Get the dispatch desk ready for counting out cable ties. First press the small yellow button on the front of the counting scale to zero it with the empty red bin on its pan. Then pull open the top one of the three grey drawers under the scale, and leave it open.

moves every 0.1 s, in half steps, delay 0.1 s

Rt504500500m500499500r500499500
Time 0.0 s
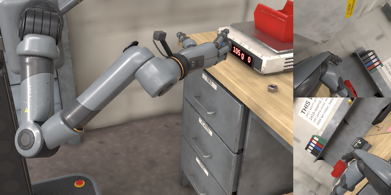C530 R539588481512492599599499488096t517487622i529606624m506607625r482607621e432642442 L483579656581483444443502418096t517513622i529394624m506393625r482393621e366639628

Rt516509501m500486501r501491501
Rt517518503r501486503
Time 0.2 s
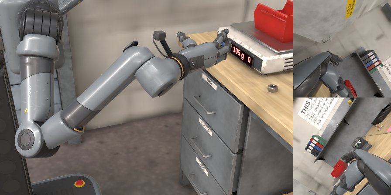C530 R539588481512492599599499488096t519488622i529606624m506606625r482606621e432642442 L483579656581483444443502418096t517513622i529394624m506393625r482393621e366639628

Rt517531502m500487501r501486502
Rt512532499m500486499r501486501
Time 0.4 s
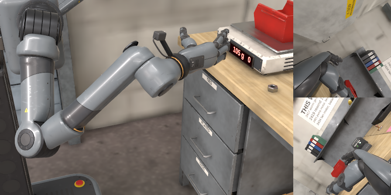C530 R539588481512492599599499488084t532500624i529606624m506595626r483596623e432642442 L483579656581483444443502418096t517513622i529394624m506393625r482393621e366639628

R500500500t507535495m500486499r501486500
Rt502534490m500486498r501486500
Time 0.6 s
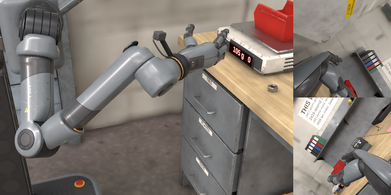C530 R539588481512492599599499488058t540521624i529606624m506586625r484588623e432642442 L483579656581483444443502418096t517513622i529394624m506393625r482393621e366639628

Rt499532487m500486497r501486499
Rt498529484m500487496r501486498
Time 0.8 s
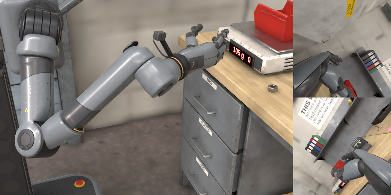C530 R539588481512492599599499488032t541543618i529606624m506578624r485579623e432642442 L483579656581483444443502418096t517513622i529394624m506393625r482393621e366639628

Rt497526482m500487496r501486497
Rt498520484m500488495r501487496
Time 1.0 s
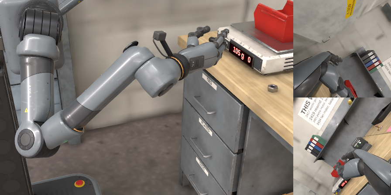C530 R539588481512492599599499488010t540561609i529606624m506569621r485569622e432642442 L483579656581483444443502418096t517513622i529394624m506393625r482393621e366639628

Rm500488494r501487495
Rm500489494r501488495
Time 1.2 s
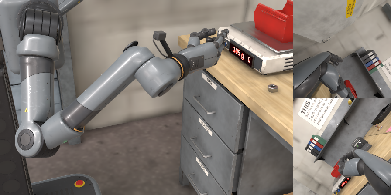C530 R539588481512492599599499488000t538573598i529606624m506561618r486561619e432642442 L483579656581483444443502418096t517513622i529394624m506393625r482393621e366639628

Rm500489493r501488494
R502502508497500499500m500490492r501489493
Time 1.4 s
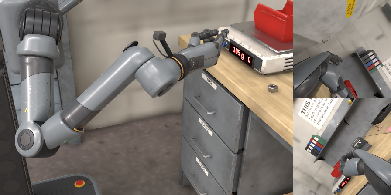C530 R539588481512492599599499488000t538576596i529606624m506554614r487553616e432642442 L483579656581483444443502418096t517513622i529394624m506393625r482393621e366639628

R502506519491500495500m500490492r501489493
R504512538484500490500m500491492r501490492
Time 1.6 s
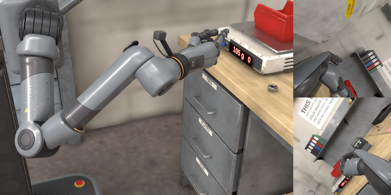C530 R539588483512494599599498488000t538576595i529606623m506547609r487546611e432642442 L483579656581483444443502418096t517513622i529394624m506393625r482393621e366639628

R507518558476498487500m500492491r501490492
R509522573471498485500m500492491r501491491
